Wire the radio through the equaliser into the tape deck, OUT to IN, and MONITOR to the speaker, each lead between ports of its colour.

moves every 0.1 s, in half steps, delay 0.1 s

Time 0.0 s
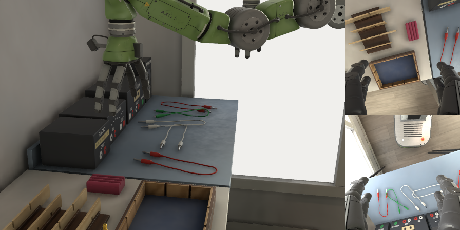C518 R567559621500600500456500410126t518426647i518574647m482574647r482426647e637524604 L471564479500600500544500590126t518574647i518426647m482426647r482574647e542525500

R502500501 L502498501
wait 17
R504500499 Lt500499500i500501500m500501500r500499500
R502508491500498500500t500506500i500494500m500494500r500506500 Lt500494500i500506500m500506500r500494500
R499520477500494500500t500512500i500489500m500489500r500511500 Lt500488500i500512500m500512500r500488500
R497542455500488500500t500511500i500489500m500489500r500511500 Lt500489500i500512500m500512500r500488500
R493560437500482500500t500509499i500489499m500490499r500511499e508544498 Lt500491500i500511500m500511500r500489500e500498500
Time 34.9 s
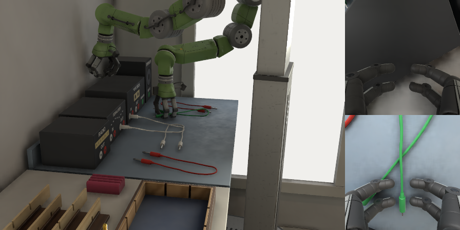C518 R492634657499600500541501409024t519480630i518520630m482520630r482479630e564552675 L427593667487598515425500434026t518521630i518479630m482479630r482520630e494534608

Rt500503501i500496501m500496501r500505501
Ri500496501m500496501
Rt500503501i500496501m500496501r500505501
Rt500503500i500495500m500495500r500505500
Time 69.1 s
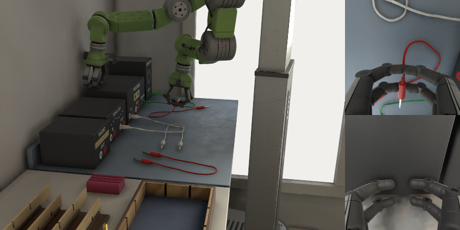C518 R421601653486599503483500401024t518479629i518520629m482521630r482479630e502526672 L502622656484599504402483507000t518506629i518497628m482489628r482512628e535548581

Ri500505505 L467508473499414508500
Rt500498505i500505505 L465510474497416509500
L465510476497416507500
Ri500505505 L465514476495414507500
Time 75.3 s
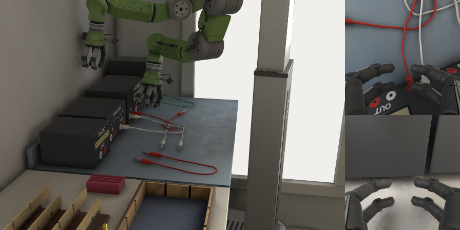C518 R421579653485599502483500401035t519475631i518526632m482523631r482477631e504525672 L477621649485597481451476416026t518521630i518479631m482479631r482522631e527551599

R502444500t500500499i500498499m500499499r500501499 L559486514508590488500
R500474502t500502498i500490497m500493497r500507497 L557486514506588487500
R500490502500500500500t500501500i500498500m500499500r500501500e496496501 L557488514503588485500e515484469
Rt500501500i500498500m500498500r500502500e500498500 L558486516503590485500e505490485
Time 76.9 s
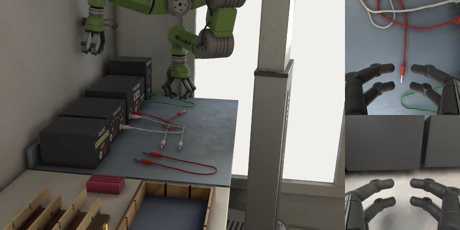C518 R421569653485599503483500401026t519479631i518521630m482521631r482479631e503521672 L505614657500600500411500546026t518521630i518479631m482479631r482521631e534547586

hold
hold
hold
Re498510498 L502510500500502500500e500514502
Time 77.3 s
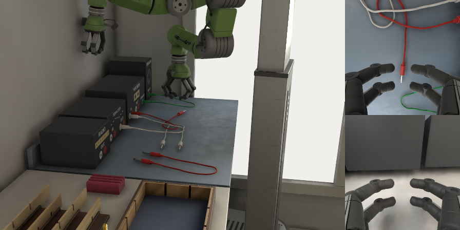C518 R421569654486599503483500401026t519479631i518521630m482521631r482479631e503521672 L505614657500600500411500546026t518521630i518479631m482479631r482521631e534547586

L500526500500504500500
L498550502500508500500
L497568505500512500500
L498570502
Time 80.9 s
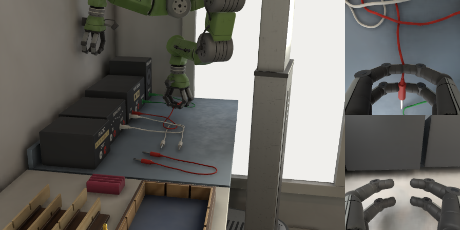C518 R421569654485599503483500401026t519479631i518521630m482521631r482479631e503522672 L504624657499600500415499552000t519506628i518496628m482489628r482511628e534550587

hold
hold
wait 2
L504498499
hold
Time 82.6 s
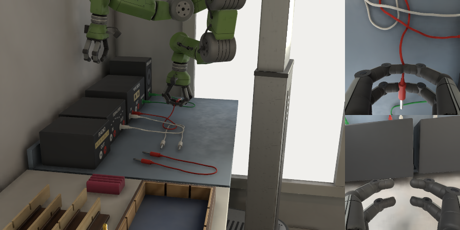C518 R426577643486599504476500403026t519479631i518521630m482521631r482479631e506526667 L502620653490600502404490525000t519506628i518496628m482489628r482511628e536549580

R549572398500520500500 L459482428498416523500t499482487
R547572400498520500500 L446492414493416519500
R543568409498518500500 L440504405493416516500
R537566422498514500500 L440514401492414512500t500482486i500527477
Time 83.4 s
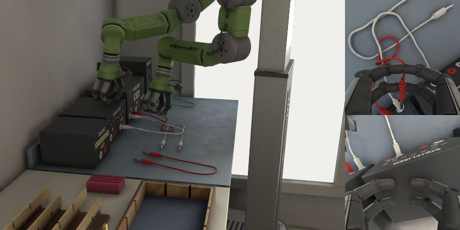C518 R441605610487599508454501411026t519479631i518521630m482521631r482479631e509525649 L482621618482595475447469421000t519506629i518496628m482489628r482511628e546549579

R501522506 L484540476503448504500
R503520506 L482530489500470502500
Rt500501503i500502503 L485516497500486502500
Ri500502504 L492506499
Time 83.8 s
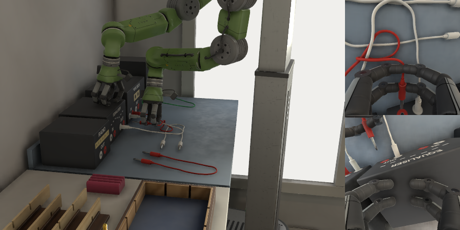C518 R440606610487599506455500411026t519478628i518520628m482521631r482479631e508523649 L479629611492595471483470406000t519506629i518496628m482489628r482511628e544551586

Rt500502504i500503504
hold
R503520506t500501502i500500502m500497499r500502499
Rt500503501i500496500m500494498r500506498
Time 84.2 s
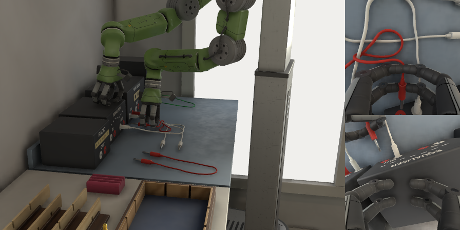C518 R440606610488599506455500411026t519478629i518520629m482521631r482479631e508523649 L478630611492595471485470406000t519506629i518496628m482489628r482511628e543552586

Rt500504500i500494499m500492497r500508497 L496500499
Rr500506497
Ri500496500m500498499r500502499 L496500499
Ri500499501m500502501r500498501
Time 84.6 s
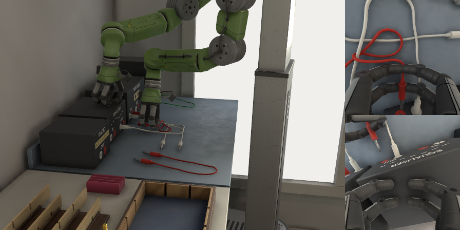C518 R440607610488599506455500411022t519478628i518517628m482514628r482486628e508523649 L477630611492595471485470406000t519506629i518496628m482489628r482511628e543552586

Rt500503502i500501502m500504501r500496502
Rt500502502
Rt500501502i500502502m500504501r500496501 L492500503500502498500
Rt500501503 L477500506499502496500
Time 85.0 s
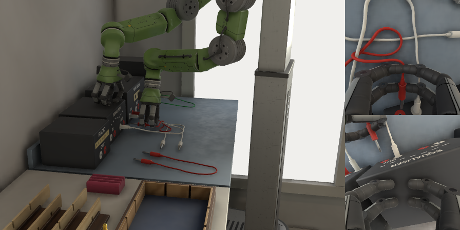C518 R440607610488599506455500411021t518479628i518517627m482516629r482484629e508523649 L477630611492595471485470406000t519506629i518496628m482489628r482511628e543552586

Ri500503503m500502501 L467500508499502496500
Rt500500503 L469500508
L470500505
Rr500499501 L467498506
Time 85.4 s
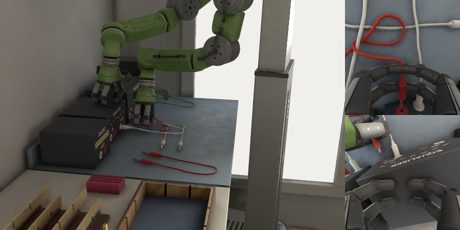C518 R440607610488599506455500411021t518480628i518517627m482519630r482481630e508523649 L472630613494595471483470406000t519506629i518496628m482489628r482511628e539553590

L461498507
L459498507r500472480
Rm500501500 L457496508500500500500
L453494508
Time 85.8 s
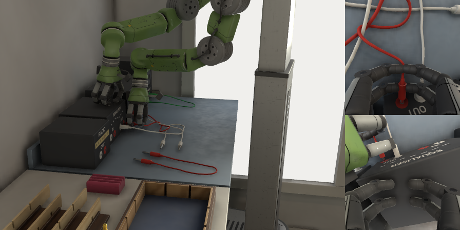C518 R440607610488599506455500411021t518480628i518517628m482519630r482480630e508523649 L466630613495595471483470406000t519506629i518496629m482489628r482511628e533553593

L461496507m500527480
hold
L475496507
L485496505
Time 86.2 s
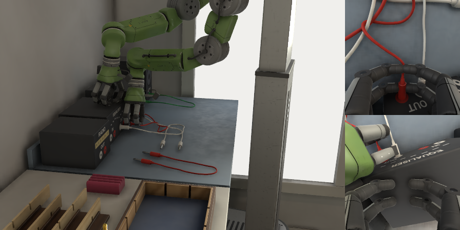C518 R441606609487599506455500411021t518481628i518518628m482520630r482480631e507523648 L463630614495595470483470406000t519506629i518496628m482489628r482511628e531553595

L493498505
L503500504
L507500503
hold
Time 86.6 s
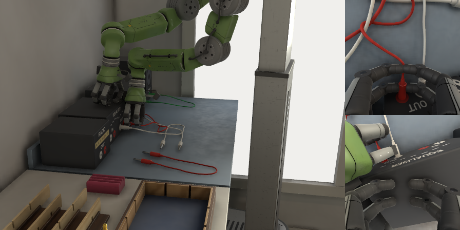C518 R440607609488599506455500411021t518480628i518518628m482520630r482480631e508523648 L463630613493595471483470406000t519506629i518496628m482489628r482512628e532553594

L505500503
hold
hold
hold
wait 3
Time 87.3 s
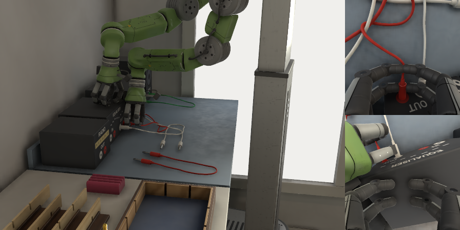C518 R440607609488599506455500411021t518480628i518517628m482520630r482480631e508523648 L463630613494595471483470406000t519506629i518496628m482489628r482512629e532553594

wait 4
R504512509i500503503r500499500 Lt500484488i500525480m500525483r500474482
R502508510500500500500t500498503i500504503m500501501r500498500 L503502504t500495494i500511491m500514492r500485491
R502506510t500496503i500505503m500503501r500497500 Lt500509501i500492500m500498501r500502500
Ri500505503r500497500 L501500504t500515503i500483502m500490502r500509502
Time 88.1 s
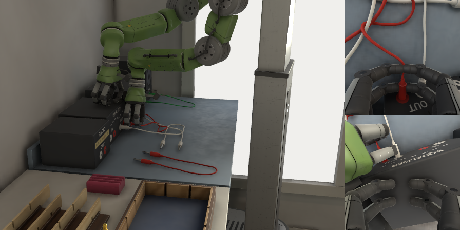C518 R441607609489599506455500411021t519481628i518518628m482520630r482479631e508523649 L463630614494595471483470406000t519507629i518496628m482489628r482513629e532553594

Rt500495503i500506503 Lt499516503i500481503m500488503r500509502
Rt500494503i500507503 Li500486502m500490502r500509502
Rt500493504i500508504m500501500 Lt500503500i500495501m500496501r500503501
R503506506t500493504i500508504 Lt500499499
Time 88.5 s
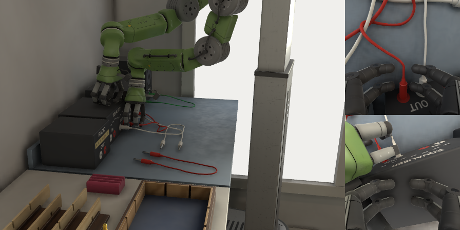C518 R440606609488599506455500411024t519480628i518520628m482523631r482477631e508524649 L463630614494595471483470406029t518523631i518478631m482478631r482522631e532553594

R503496506502500502500t500493504i500508504 Li500501500m500501500
R502484510t500493504i500509504 Li500501500
R491470530502504498500t500495503
R480458556502512489500t500501500i500501501 Li500501500
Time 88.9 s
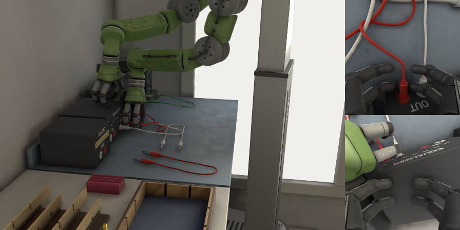C518 R440605611488599507454501411038t519473632i518527632m482523631r482477631e509525650 L463630614494595471483470406027t518521630i518478631m482479631r482522631e532553594

R469458589500518480500t500503499i500496499
R463466614499522474500t500506498i500495498m500498500r500502500 L502496502
R468474630497522474500t500503498m500498499r500502499 L505482505
R479478634496522478500t500507496i500490495m500490496r500509496 L511464514500498500500
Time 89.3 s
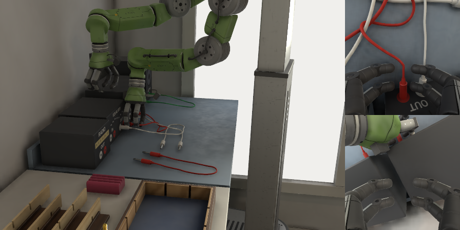C518 R433597630504600507443508418032t519477631i518525631m482523631r482477631e501520657 L463629614494595471483470406026t518521630i518479631m482479631r482522631e532553594

R499484634496520489500t500500499i500499500m500499500r500501500 L520438535504486499500
R521488632496518499500t500504498i500492497m500492497r500508497 L533418557510472500500
R541494631497516507500t500499502i500501502m500503502r500497502 L538408577516456501500
R551494627498516511500 L538408587518444501500
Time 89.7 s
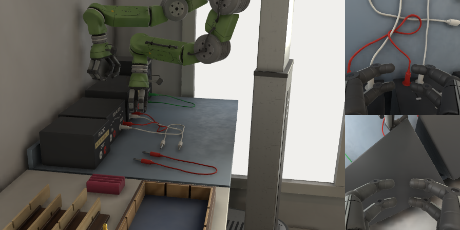C518 R434594658511599502433509426022t519480629i518519629m482517629r482483628e501525672 L468615623497597475496475403026t518521630i518479631m482479631r482522631e533552593

R554498620500514512500i500503502 L529412592518436501500
R548498609500512512500 L514420589518436501500
R537500581502508510500 L504440568514450500500
R523500551503504506500m500501500 L500462545508466501500
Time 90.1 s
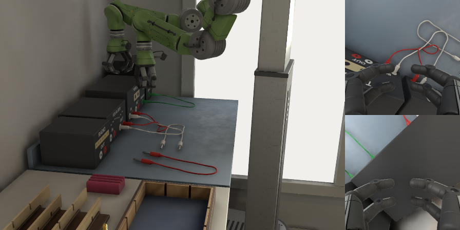C518 R443593680503600499426502433025t519479631i518520631m482520631r482480630e518538685 L473600640503599487534487407026t518521630i518479631m482479631r482522631e528549597

R512500522502502502500 L500482520504482499500
L501494506502494500500
hold
hold
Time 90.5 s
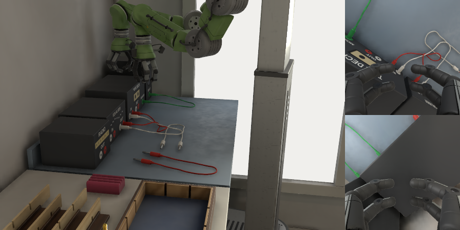C518 R446593687500600500425500434026t519479631i518521631m482521631r482479630e522541688 L473595646505600492549490413026t518521630i518479631m482479631r482522631e525548600

hold
L502500500
L504500499
hold
hold
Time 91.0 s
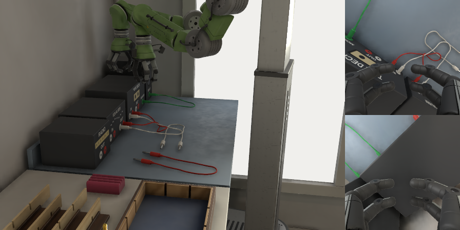C518 R446593687500600500425500434026t519479631i518521631m482521631r482479630e522541688 L473595646505600492548491413026t518521630i518479631m482479631r482522631e525549600

hold
B500500503
B498502512
B496504525
B494507538
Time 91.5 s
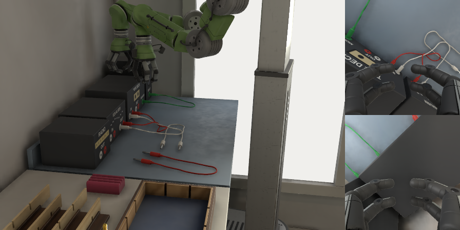C518 R445594685500600500425500433026t519479631i518521631m482521631r482479630e522541687 L473595644505600492550490414026t518521630i518479631m482479631r482522631e526549599

B493510550
B491512560
B489513568
B488513573
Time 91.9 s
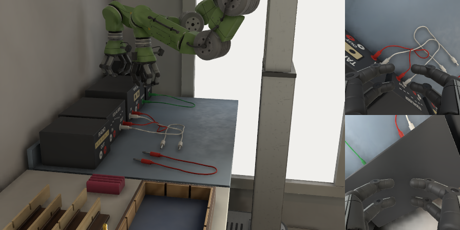C518 R442593667500600500434500425026t519479631i518521631m482521631r482479630e517541676 L474595630506600492559490420026t518521630i518479631m482479631r482522631e533549589

B488514577
B488514578
B488514577
B488513573
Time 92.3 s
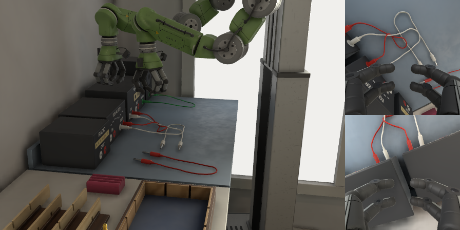C518 R441593628500600500454501411026t519479631i518521631m482521631r482479630e512541657 L482595600507600494577491437026t518521630i518479631m482479631r482522631e548549576

B489512566
B491511557
B493509547
B495507536
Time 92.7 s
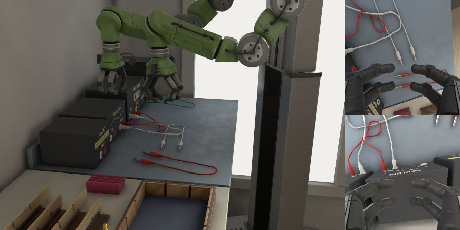C518 R448593597500600501472501404026t519479631i518521631m482521631r482479630e512541640 L493595577508600496588491453026t518521630i518479631m482479631r482522631e562549567

B497504523
hold
hold
hold
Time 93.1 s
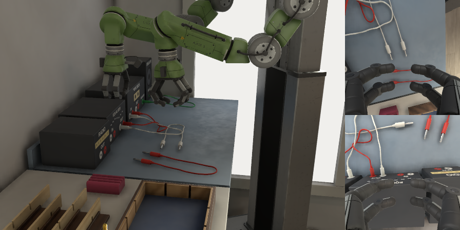C518 R452593586500600501480501402026t519479631i518521631m482521631r482479630e512540633 L499595570509600496591491460026t518521630i518479631m482479631r482522631e568549565

hold
hold
hold
L499514506501496503500
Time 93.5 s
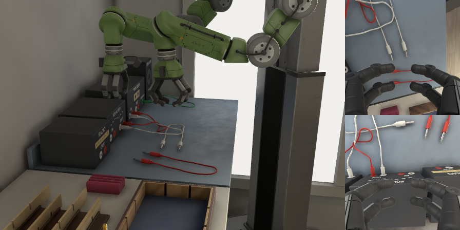C518 R452594587500600500479500402026t519479631i518521631m482521631r482479630e512541633 L498595570509600496591490460026t518521630i518479631m482479631r482522631e568549565

L495534518501490503500
L488564532502482505500
L484590546503474508500
L479608554504470511500
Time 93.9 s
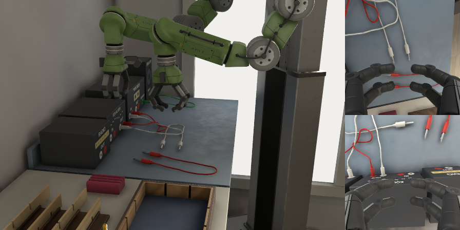C518 R452593586500600501479501402026t519479631i518521631m482521631r482479630e512541633 L497602574507600497594492466026t518521630i518479631m482479631r482522631e568552565

L481612555504470511500
L485600542502476510500
L494584526503484508500
L498562513
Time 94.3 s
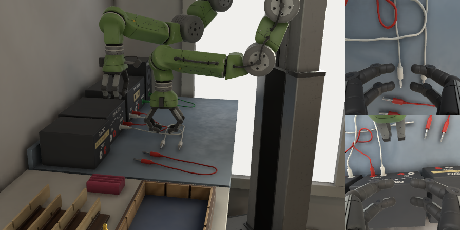C518 R452594586500600500479500402026t519479631i518521631m482521631r482479630e512541633 L492625584502600499599498486026t518521630i518479631m482479631r482522631e566556566

L500542504t500498501i500503500m500503500r500497500
L502520501t500496501i500505500m500505500r500494500
Lt500496500i500505500m500505500
L504506500t500496500i500505500m500505500r500495500
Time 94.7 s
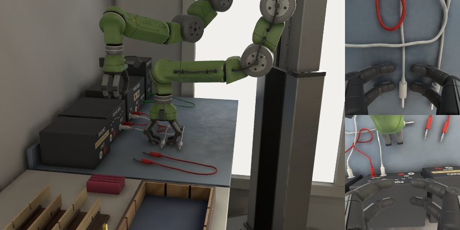C518 R452593586500600500479500402026t519479631i518521631m482521631r482479630e512540633 L491634586500600500599500489024t518520631i518480630m482480630r482520631e565556567

Li500505500m500505500r500495500
Lt500497500i500505500m500505500r500495500
Lt500497500i500504500m500504500
Lt500497500i500504500m500499500r500501500
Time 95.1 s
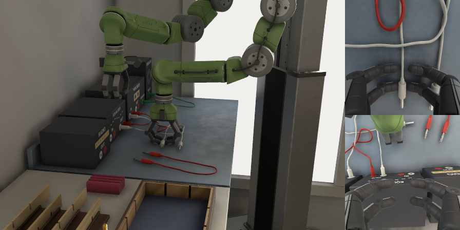C518 R452593586500600500479500402026t519479631i518521631m482521631r482479630e512540633 L491634586500600500599500489012t518515630i518487630m482486630r482514630e565556567

Lt500496500i500504500
Lt500496501i500504501
Li500504501r500501501
Lt500497501i500504501m500499501
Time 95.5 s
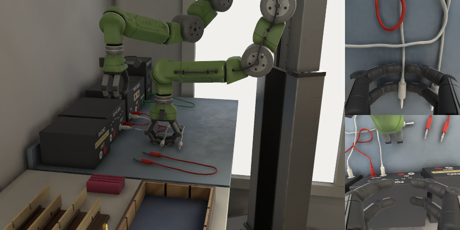C518 R452593586500600500479500402026t519479631i518521631m482521631r482479630e512541633 L491634586499600500599501489003t518511630i518491630m482486630r482514630e565556567

Lt500497501i500505501
Lt500496500i500505500
Lt500496500i500505500
Lt500497497i500506496m500506497r500494497
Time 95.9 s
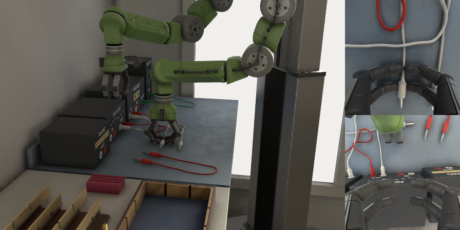C518 R452593586500600500479500402026t519479631i518521631m482521631r482479630e512541633 L491634586499600501599501489000t518509631i518493631m482485630r482515630e565556567

Lt500489492i500518487m500518490r500482490
Lt500482485i500527476m500527480r500473480
L505500498498500499500t500481484i500529474m500528478r500472478
L504482500t500482486i500528476r500473480
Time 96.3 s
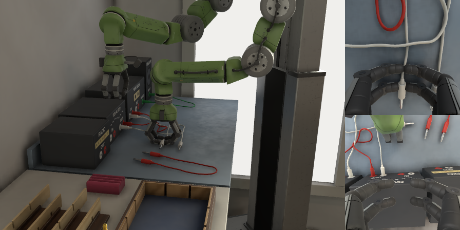C518 R452594586500600500479500402026t519479631i518521631m482521631r482479630e512541633 L491634586500600501599501489000t518507629i518495629m482488629r482511629e565556567

L502460501i500527477m500527480r500474481
L502448501i500526478
L502448501
L503468499
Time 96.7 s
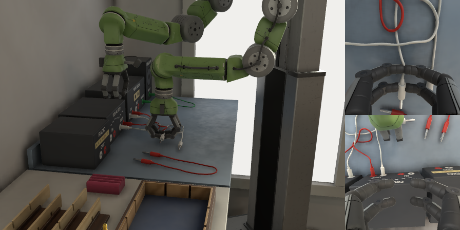C518 R452593586500600500479500402026t519479631i518521631m482521631r482479630e512541633 L492628586500600500599500489000t518506628i518497628m482488628r482511628e566556566

L500488500
hold
hold
hold
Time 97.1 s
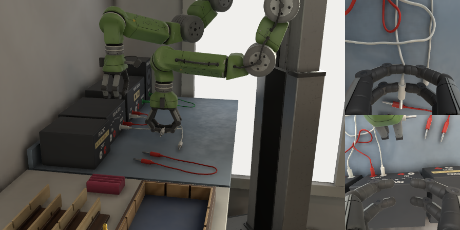C518 R452593586500600500479500402026t519479631i518521631m482521631r482479630e512541633 L492624585500600500599500489000t518506628i518497628m482488628r482511628e567556566

R493500505501510503500 L496498498499510497500
R479504510500522504500 L492496494498524495500t501482487
R458510517501542507500 L481494488496544491500
R439516523504560509500 L472496484494562486500i500527477
